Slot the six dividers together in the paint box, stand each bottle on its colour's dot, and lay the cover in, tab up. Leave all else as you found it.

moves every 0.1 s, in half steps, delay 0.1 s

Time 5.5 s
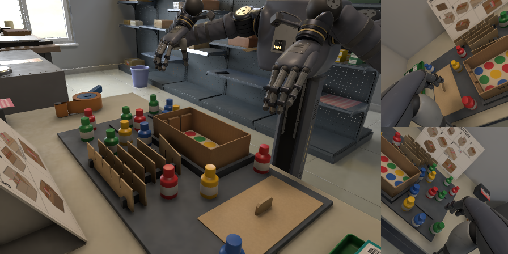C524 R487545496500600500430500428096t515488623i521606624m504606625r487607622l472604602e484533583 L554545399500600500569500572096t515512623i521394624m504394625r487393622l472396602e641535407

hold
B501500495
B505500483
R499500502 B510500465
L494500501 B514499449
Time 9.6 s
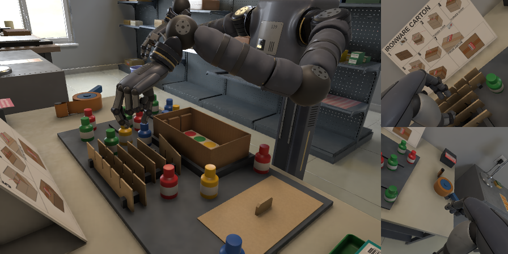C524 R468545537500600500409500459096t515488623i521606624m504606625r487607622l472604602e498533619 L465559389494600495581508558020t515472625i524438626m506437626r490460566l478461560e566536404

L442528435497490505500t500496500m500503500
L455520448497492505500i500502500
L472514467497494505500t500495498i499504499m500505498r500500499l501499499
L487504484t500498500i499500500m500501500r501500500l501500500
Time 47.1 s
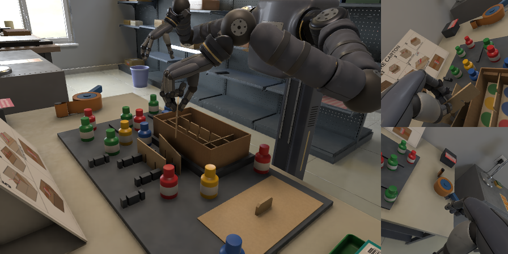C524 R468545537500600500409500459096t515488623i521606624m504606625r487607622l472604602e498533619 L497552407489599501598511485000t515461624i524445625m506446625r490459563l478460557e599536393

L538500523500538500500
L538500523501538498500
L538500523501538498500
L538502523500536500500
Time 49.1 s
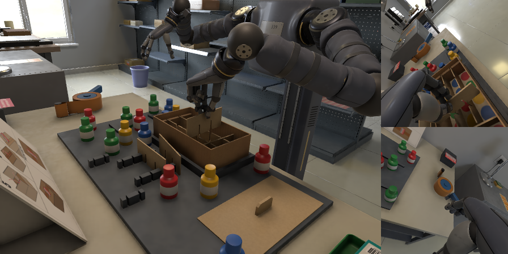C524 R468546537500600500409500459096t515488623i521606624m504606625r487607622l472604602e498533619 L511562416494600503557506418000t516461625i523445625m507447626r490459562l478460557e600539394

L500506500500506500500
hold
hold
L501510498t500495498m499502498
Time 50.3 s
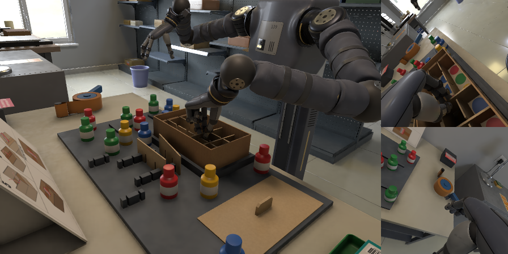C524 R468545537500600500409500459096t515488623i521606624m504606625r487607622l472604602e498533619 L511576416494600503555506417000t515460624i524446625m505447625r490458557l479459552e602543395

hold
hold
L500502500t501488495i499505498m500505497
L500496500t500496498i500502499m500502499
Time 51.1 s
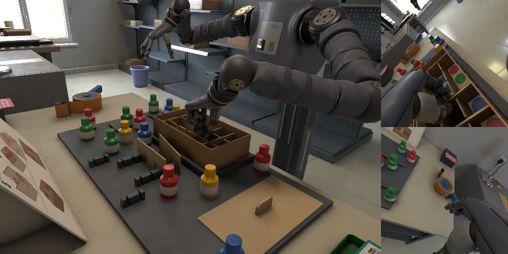C524 R468545537500600500409500459096t515488623i521606624m504606625r487607622l472604602e498533619 L511572416495600503557506418004t515463624i524443625m506444625r490457556l478458551e601543395

L485454490502480501500t500505500i500496500m500494500r500501504l501502502
L477460487501468503500i500497500l501503503
L474472485501462503500r500502507l500501505
L474482485502460501500i500499500m501499500l500501504
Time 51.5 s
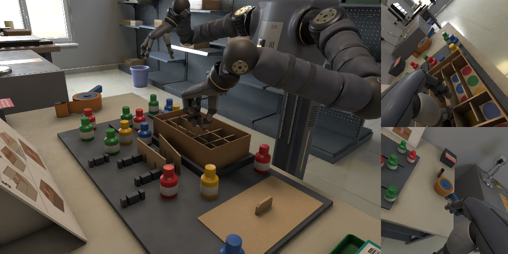C524 R468545537500600500409500459096t515488623i521606624m504606625r487607622l472604602e498533619 L506565413493600502574507433013t515467624i524440625m506439625r490459562l478461556e601540394

L472490484502462501500r500499503
L472496484500462500500r500500502l500500502
L474498485499462502500r500500502l501500502
L473498487501460503500
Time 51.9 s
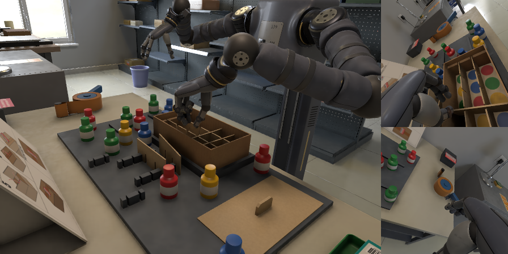C524 R468546537500600500409500459096t515488623i521606624m504606625r487607622l472604602e498533619 L501564410492600501588507454013t515467624i524439625m507439625r490459565l478461558e601540394

L474500485501460503500
L472500484502462501500l500500501
L472500484502462501500
L471500486501462503500
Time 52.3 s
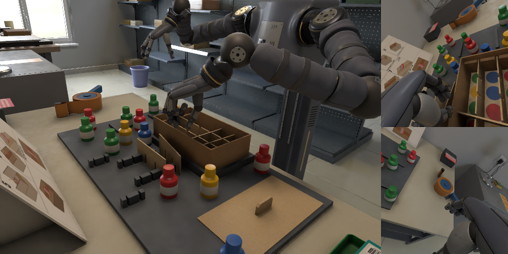C524 R468546537500600500409500459096t515488623i521606624m504606625r487607622l472604602e498533619 L495564406491600499598509485013t515467624i524439625m507439625r490459566l479461560e599541394

L473500487499462502500
L474500485499460502500
L474498485502460501500
L474498485502462501500
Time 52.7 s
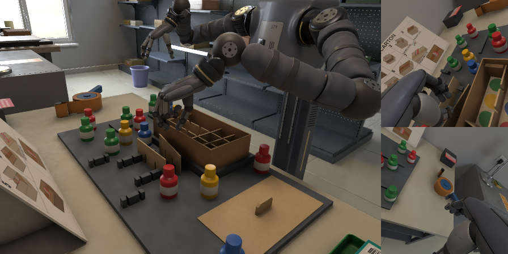C524 R468545537500600500409500459096t515488623i521606624m504606625r487607622l472604602e498533619 L489564403491600497599510510013t515467624i524439625m507439625r490459566l479461560e594542396

L472500484501462503500
L472502484499460502500
L474502485500460500500
L473504487502462501500
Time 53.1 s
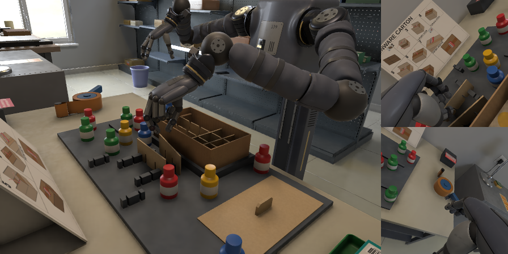C524 R468545537500600500409500459096t515488623i521606624m504606625r487607622l472604602e498533619 L483564399491599495591510541013t515467624i524439625m507439625r490459566l479461560e586544398

L472514484501462503500
L474524485499464502500
L481534489500472500500e476510515
L489538495500484500500
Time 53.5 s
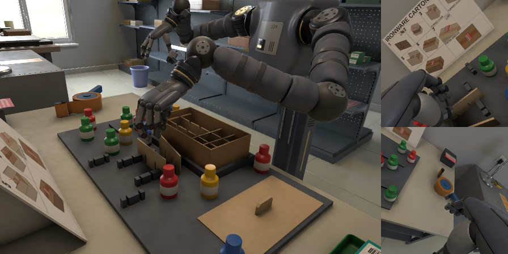C524 R468546537500600500409500459096t515488623i521606624m504606625r487607622l472604602e498533619 L478570396492599494579511561013t515467624i524439625m507439625r490459566l479461560e579546402

L497526498
L500510500500498500500
hold
L500498500
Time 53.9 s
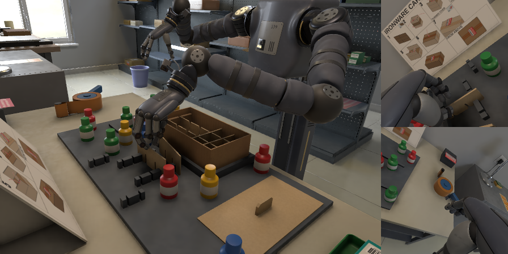C524 R468545537500600500409500459096t515488623i521606624m504606625r487607622l472604602e498533619 L478572396492599493578511562013t515467624i524439625m507439625r490459566l479461560e579548403

hold
hold
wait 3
L501508498t500496500i500503500m500505500
L501518498
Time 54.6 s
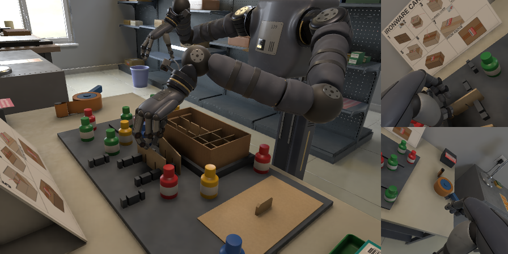C524 R468546537500600500409500459096t515488623i521606624m504606625r487607622l472604602e498533619 L478573396492599493578511562011t515466624i524440625m507440625r490459566l479461560e579548403

L500524500i500503500m500505500
L500520500t500497500i500504500m500505500
L500510500t500497500m500505500
Lt500497500i500504500m500505500
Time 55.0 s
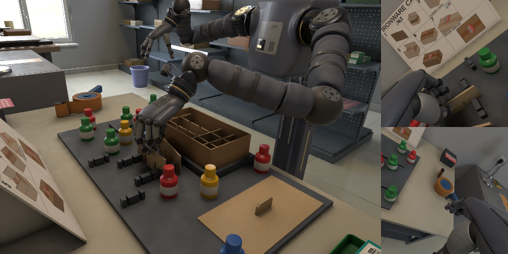C524 R468546537500600500409500459096t515488623i521606624m504606625r487607622l472604602e498533619 L478576396492599493578511562002t515463624i524444625m507446625r490459566l479461560e580549404

Lt500501500i500504500m500500499
L500502500i500504500m500500499
Lt500496499i499500500m499503499l500500499
L500498500i499498500r500500498l500499498
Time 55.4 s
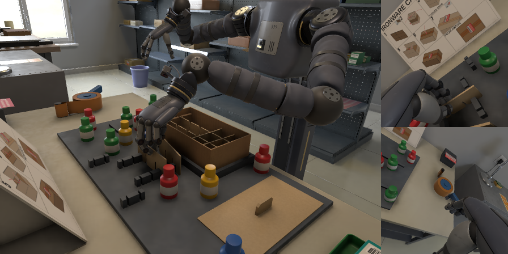C524 R468545537500600500409500459096t515488623i521606624m504606625r487607622l472604602e498533619 L478576396491599493578511562001t515464624i524448625m507447625r490459566l478461560e580549404

L502482501
L502460501r500500498l501499498
L503430502500504500500i500501499r500500498
L507408507500510500500
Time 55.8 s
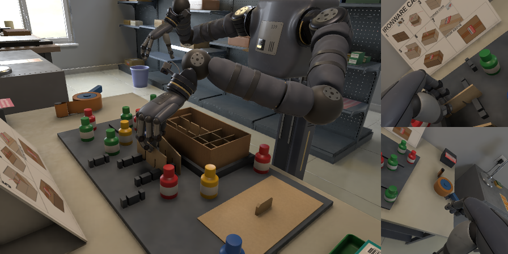C524 R468546537500600500409500459096t515488623i521606624m504606625r487607622l472604602e498533619 L478571396492599493578511562000t515462624i523446625m506447626r490459563l479460557e578546403

L516416516500522500500
L522436524500532500500
L527460525500536500500
L526474527500536500500e534486482
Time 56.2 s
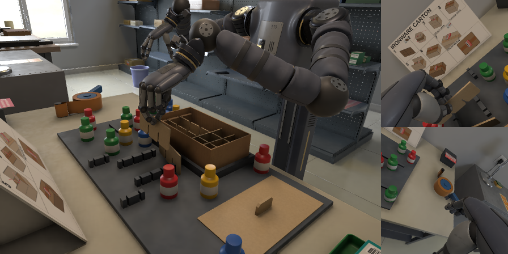C524 R468545537500600500409500459096t515488623i521606624m504606625r487607622l472604602e498533619 L482555400490599495588511547000t515462624i523446625m506448626r490459562l479460557e581541399

L526486527500536500500
L527490528500538500500
L527496528500538500500
L526498527500536500500
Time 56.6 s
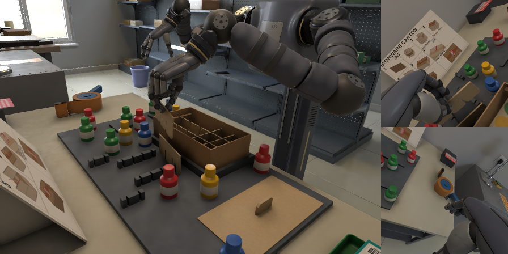C524 R468546537500600500409500459096t515488623i521606624m504606625r487607622l472604602e498533619 L488552407489599497598511518000t515462624i523446625m506448626r490459562l479460557e588540396

L526498527503536499500
L526500527503538499500
L526500527500538500500
L526500527500536500500
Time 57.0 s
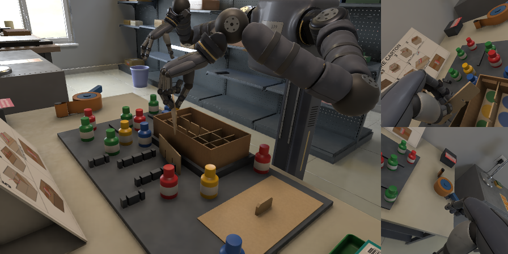C524 R468546537500600500409500459096t515488623i521606624m504606625r487607622l472604602e498533619 L493552412489599501599511494000t515462624i523446625m506448626r490459562l479460557e594539395

L526500527500536500500
L526500527500538500500
L526500527501538498500
L526500527501536498500
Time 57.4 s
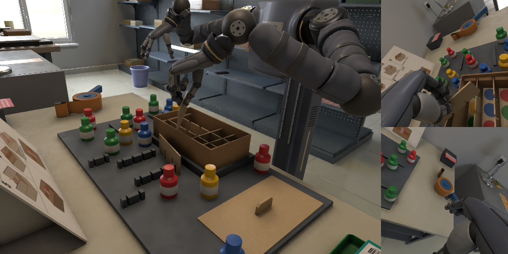C524 R468545537500600500409500459096t515488623i521606624m504606625r487607622l472604602e498533619 L499552418489599504593511464000t515462624i523446625m506448626r490459562l479460557e596539394

L526500527500536500500
L524502525500534500500
L518510519501528498500
L512514515501518498500
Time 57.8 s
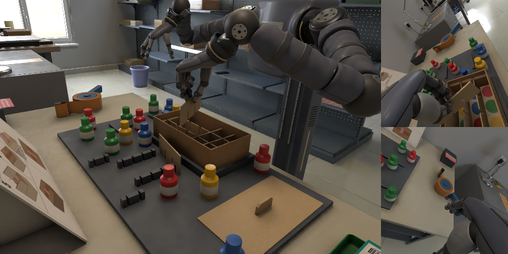C524 R468545537500600500409500459096t515488623i521606624m504606625r487607622l472604602e498533619 L503552423491599506583511445000t515462624i523446625m506448626r490459562l479460557e597540394

L504510508
L502504501500502500500
hold
hold
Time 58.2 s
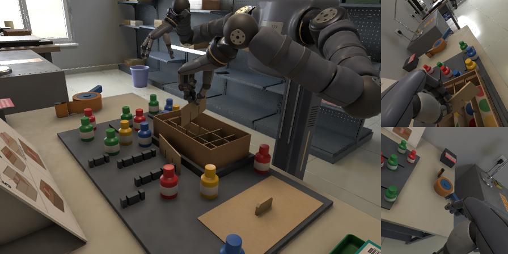C524 R468545537500600500409500459096t515488623i521606624m504606625r487607622l472604602e498533619 L504554424491599506579511440000t515462624i523446625m506448626r490459562l479460557e597540394

L500500500496506499500
L499502502490514501500
L498502503490516501500
L499502502490514501500
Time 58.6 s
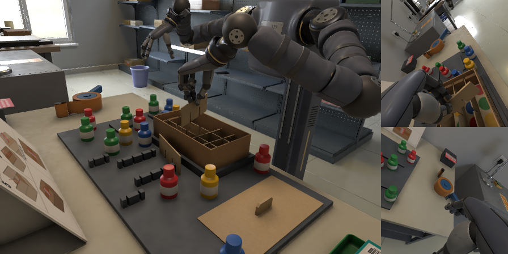C524 R468546537500600500409500459096t515488623i521606624m504606625r487607622l472604602e498533619 L504554424491600502574508434000t515462624i523446625m506448626r490459562l479460557e595540395

L500514500493510500500
L500526500497506501500
L500526500500516500500
L500520500500530500500
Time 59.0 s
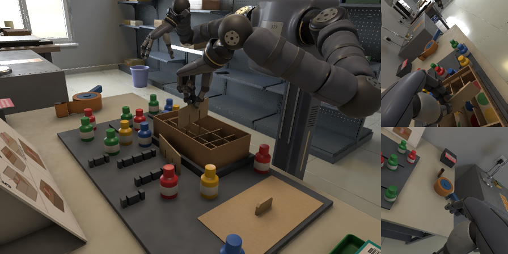C524 R468545537500600500409500459096t515488623i521606624m504606625r487607622l472604602e498533619 L504558424491600500568506427000t515462624i523446625m506448626r490459562l479460557e595541395

L500520500500534500500
L500524500500528500500
L500516500500516500500
L502506501500506500500
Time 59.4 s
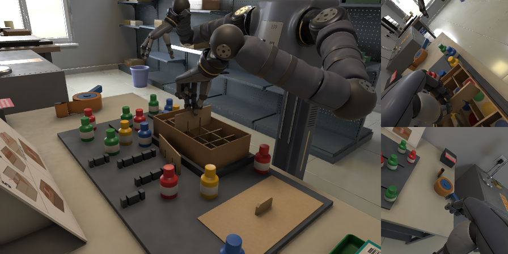C524 R468546537500600500409500459096t515488623i521606624m504606625r487607622l472604602e498533619 L504562425491600502553506415000t515462624i523446625m506448626r490459562l479460557e592543397

hold
hold
L500510500t500496499m500504498
L502520501t501491497i499504499m500506497r500500499l500500499
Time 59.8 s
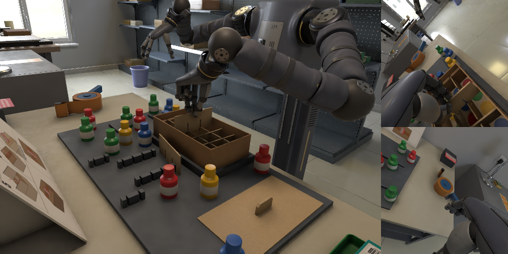C524 R468545537500600500409500459096t515488623i521606624m504606625r487607622l472604602e498533619 L504563425491600502552506415000t515462624i523446625m506448626r490459562l479460557e592543397

L502532501t501485494i499507498m499509495r500499497l500500498
L500542500t501484494
L500548500m499509495r500499497l501499498
L500546500i498507497r500499497l501499498
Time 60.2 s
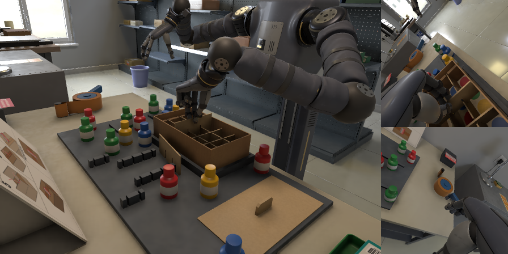C524 R468545537500600500409500459096t515488623i521606624m504606625r487607622l472604602e498533619 L504571425491600502552506415000t515461624i524447625m505449625r490458559l479460554e593546398

L500536500l500499498
L500524500r500499498l500500498
L500512500
Lr500499499l500499499
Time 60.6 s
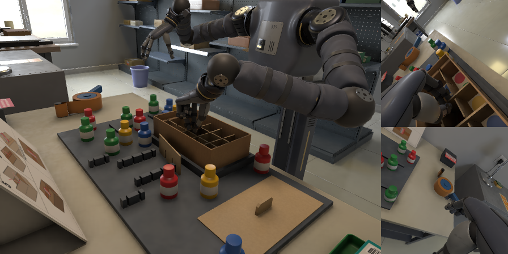C524 R468545537500600500409500459096t515488623i521606624m504606625r487607622l472604602e498533619 L504576425491600502552506415000t515461624i523447625m505449625r490457557l479459552e594548398

hold
hold
L501500498t501492498i499503499m500505498
L501496498t499500500i500501500m500501500l500501500
L500494500t500501500i500499500m500499500
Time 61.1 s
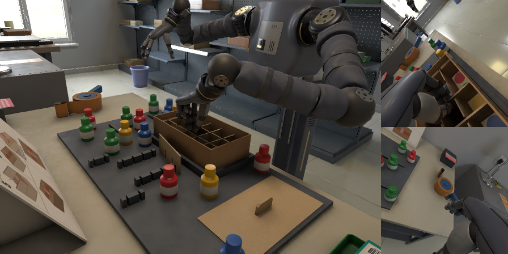C524 R468546537500600500409500459096t515488623i521606624m504606625r487607622l472604602e498533619 L504576425491600502552506415000t515461624i523447625m506449625r490457556l478458551e594548398

L500490500t500502500i500497500m500497500
L499476497500496500500t500503499i500496499m500496499
L496462495500490500500t500505500i500495500m500492500r500501502l501500501
L491458489501478498500t500504500r500501504l501502503e501478488
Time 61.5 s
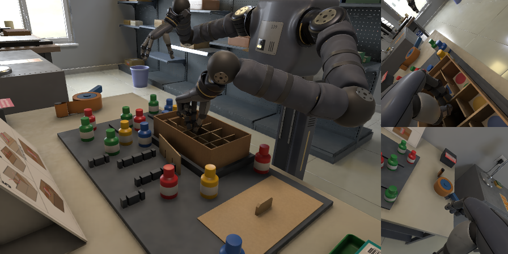C524 R468545537500600500409500459096t515488623i521606624m504606625r487607622l472604602e498533619 L504571424491600501555506417007t514465624i523442624m506443625r490457557l478459552e594546398

L488462482502468497500i501497501r500502506l501502505
L487472479502462497500m501498500r500500504l500501503
L486482481499462497500r500500502l500500502
L486490481499462497500i500499500r500500502l500500502
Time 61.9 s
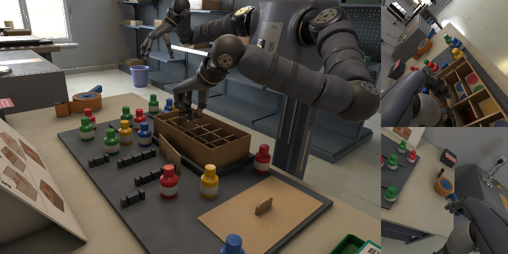C524 R468545537500600500409500459096t515488623i521606624m504606625r487607622l472604602e498533619 L502565421493600501572505431013t514467624i524439625m506439625r490458562l478461556e595543396

L484492480501462498500l501501502
L486496478502462497500r500500502l500500502
L487498479502462497500r500501502l500500502
L486500481499462497500
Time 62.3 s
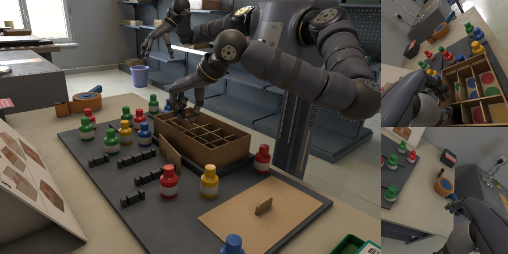C524 R468545537500600500409500459096t515488623i521606624m504606625r487607622l472604602e498533619 L499564416496600500589504454014t515468624i524439625m507438625r490458564l479461558e595542395

L486500481499462497500
L486498481499462497500
L486500481501462498500
L486500478501460498500
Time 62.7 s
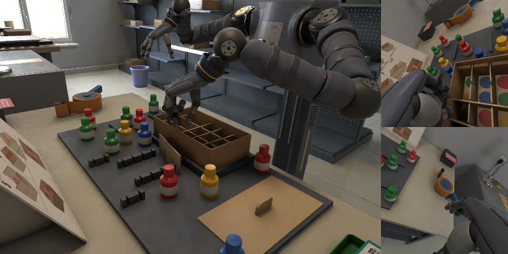C524 R468545537500600500409500459096t515488623i521606624m504606625r487607622l472604602e498533619 L496564412498600499598502480014t515468624i524439625m507438625r490459565l478461559e594542395

L486500478501460496500
L486500481501462496500
L486502481502462497500
L486504478501462498500
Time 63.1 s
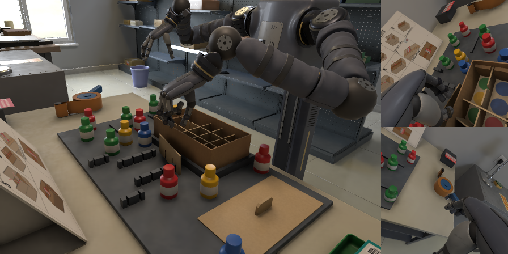C524 R468546537500600500409500459096t515488623i521606624m504606625r487607622l472604602e498533619 L493564408501600500600499509014t515468624i524439625m507438625r490459565l478461559e590542396

L486508478499462497500
L486514481499462497500
L486522481499464497500
L490532486499474497500
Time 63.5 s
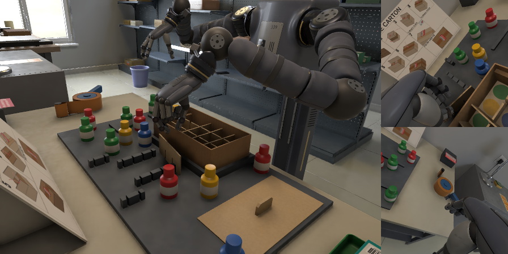C524 R468545537500600500409500459096t515488623i521606624m504606625r487607622l472604602e498533619 L490566403502600501593497537014t515468624i524439625m507438625r490459565l478461559e586544398

L496536492501484498500
L499524497501492498500
hold
L500500500
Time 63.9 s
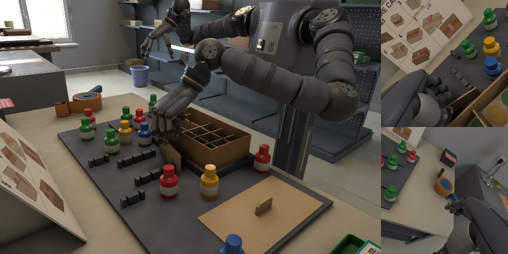C524 R468545537500600500409500459096t515488623i521606624m504606625r487607622l472604602e498533619 L489572402504600502588495547014t515468624i524439625m507438625r490459565l478461559e585545399

hold
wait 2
L500508500t500496500i500505500m500505500
L500518500
L500522500t500496500i500505500m500505500
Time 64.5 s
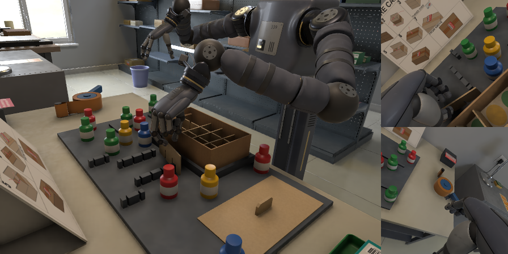C524 R468545537500600500409500459096t515488623i521606624m504606625r487607622l472604602e498533619 L489574402504600502588496547008t515465624i524442625m507442625r490459565l478461559e585546400

L500520500t500496500i500505500m500505500
L500512500i500505500m500505500
Lt500496500i500505500m500505500
Lt501498499i499501499m500501499
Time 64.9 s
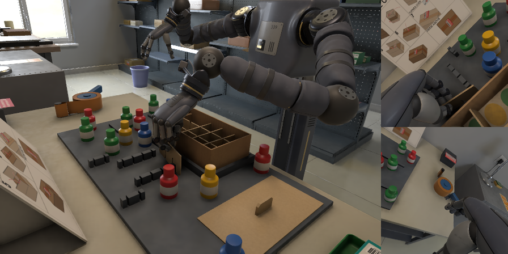C524 R468545537500600500409500459096t515488623i521606624m504606625r487607622l472604602e498533619 L489576402504600502588496547000t515463625i524447626m507447626r490459565l478461559e586547400

L500502500t501497499r500500499l501499499
Lr500500498l501499498
L500498500r500500497
L500482500l500500498
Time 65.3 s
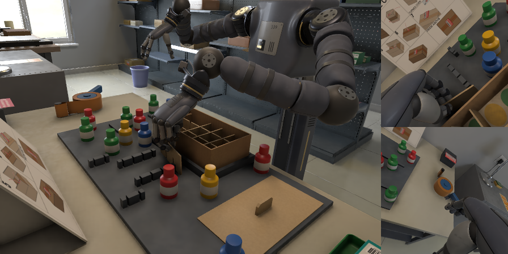C524 R468545537500600500409500459096t515488623i521606624m504606625r487607622l472604602e498533619 L489577402504600502588496547001t515462624i523446625m507446625r490459564l479460558e586547400

L500458500
L500428500
L501406503499502502500
L503408514500512500500e486460488
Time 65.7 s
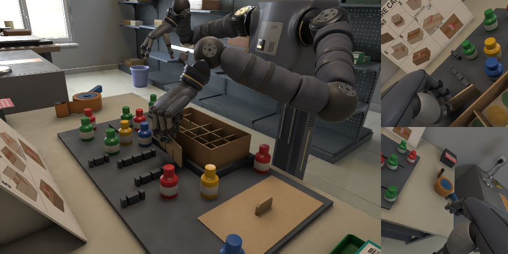C524 R468546537500600500409500459096t515488623i521606624m504606625r487607622l472604602e498533619 L489563402503600502589496546001t515462624i523446625m507446625r490459562l479460557e583542399

L508428524500524500500
L511456531500532500500
L510478535500536500500
L510490535500538500500
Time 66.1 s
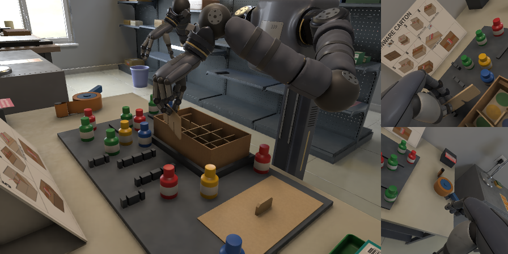C524 R468546537500600500409500459096t515488623i521606624m504606625r487607622l472604602e498533619 L490553407504600501595496530001t515462624i523446625m507446625r490459562l479460556e583538397

L510496535500538500500
L509500537501538498500
L509500537501538498500
L510500535500538500500
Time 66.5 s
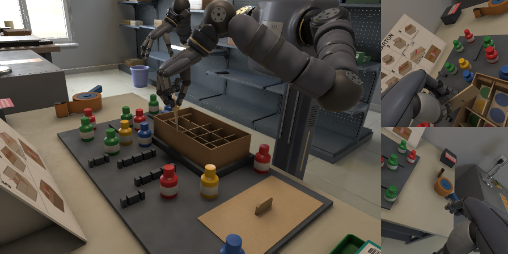C524 R468545537500600500409500459096t515488623i521606624m504606625r487607622l472604602e498533619 L492552415504600500600496502001t515462624i523446625m507446625r490459562l479460556e583538397

L510502535500536500500
L512500537500536500500
L511500538502538501500t499498500
L509500537502538501500
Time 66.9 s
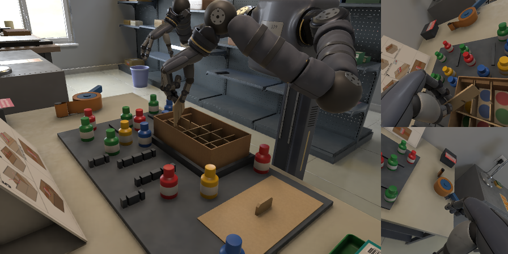C524 R468545537500600500409500459096t515488623i521606624m504606625r487607622l472604602e498533619 L495552424503600498596496471001t515462624i523446625m507446625r490459562l479460556e583539397

L510500535501536498500
L510500535501536498500
L508502534500536500500t500497499i500502500m499503500
L507510526500528500500
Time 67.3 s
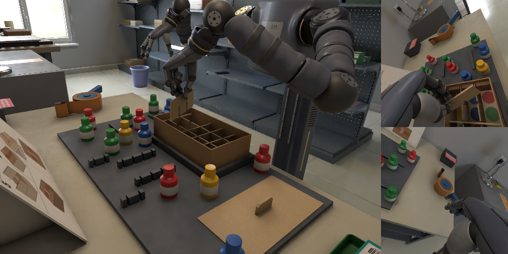C524 R468545537500600500409500459096t515488623i521606624m504606625r487607622l472604602e498533619 L497552431503600498584496446001t514462625i523446625m506446626r490459562l479460556e581540398

L505514518500518500500
L503512509
hold
hold
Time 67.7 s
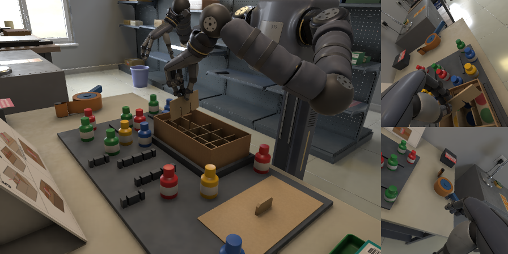C524 R468545537500600500409500459096t515488623i521606624m504606625r487607622l472604602e498533619 L497554434503600497580496440000t514462624i524446626m506447626r490459562l479460556e581541399

hold
L501500498503504509500
L501504498503506517500
L503516499504504512500
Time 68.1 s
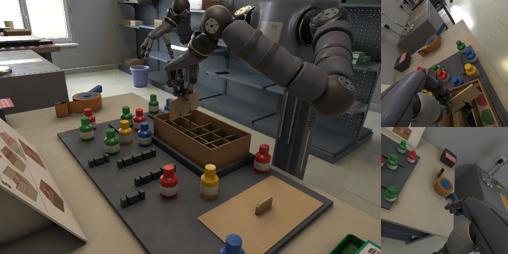C524 R468546537500600500409500459096t515488623i521606624m504606625r487607622l472604602e498533619 L497554434497600499578502438000t514462624i524446626m506447626r490459562l479460556e584542398

L502526501502504504500
L500526500502516501500
L499520502500530500500
L500520500500534500500
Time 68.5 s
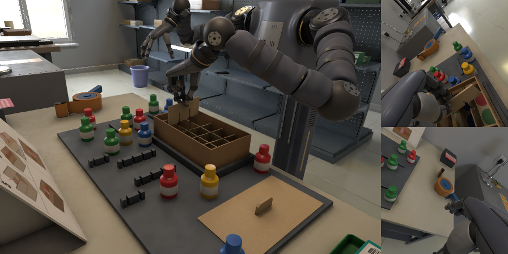C524 R468546537500600500409500459096t515488623i521606624m504606625r487607622l472604602e498533619 L497560434495600501568504427000t514462624i524446626m506447626r490459562l479460556e585545399

L500522500500530500500
L500518500500518500500
hold
hold
